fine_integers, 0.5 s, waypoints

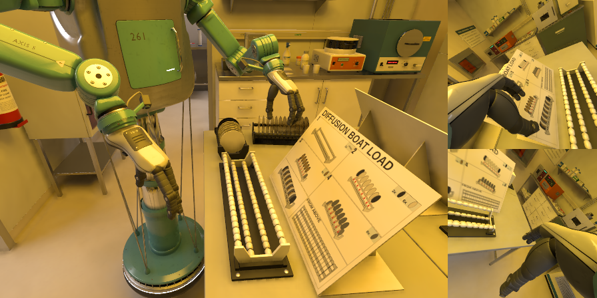R 487 -274 212, 0 0 -100, 100 0 0, 96, tips 15 -12 123, 21 106 124, 4 106 125. L 503 156 245, 8 -16 -98, -98 15 -11, 62, tips 15 -8 124, 21 -85 126, 4 -85 125. Base. Camera 818 -456 517, -57 65 -50, 75 66 1
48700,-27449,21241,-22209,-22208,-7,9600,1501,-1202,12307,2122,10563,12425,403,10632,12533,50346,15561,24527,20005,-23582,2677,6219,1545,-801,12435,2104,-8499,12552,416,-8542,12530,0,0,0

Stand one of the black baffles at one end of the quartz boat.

48711,-27472,21162,-22216,-22216,7,9600,1500,-1198,12308,2123,10560,12426,403,10630,12534,44546,24573,21936,16514,-24179,6164,2164,1542,-2796,12437,2104,-6140,12556,417,-6221,12538,-13,7,-1
